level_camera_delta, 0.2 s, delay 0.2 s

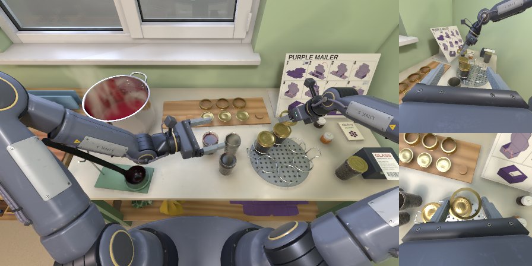R 363 591 500, -18 88 45, 92 -1 38, 73. L 46 502 358, 92 15 36, 36 0 -93, 97. Base. Head 0 54. Camera 756, 0 81 58, 100 0 0

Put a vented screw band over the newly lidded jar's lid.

R561489403499460501490 L500500500 B500500500 E501500
